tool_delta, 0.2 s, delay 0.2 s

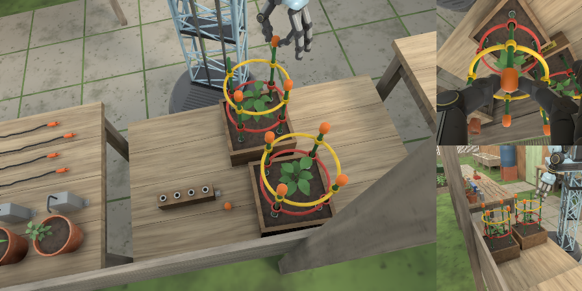R 102 697 678, -20 94 -28, 82 1 -57, 18, tips 0 -22 175, 30 95 176, 0 19 177, -30 94 176. Base. Camera 1158, -10 90 42, 99 11 0

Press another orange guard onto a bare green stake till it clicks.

R506500518500500500485t500531485i500500500m500456475r500501500 B500500500
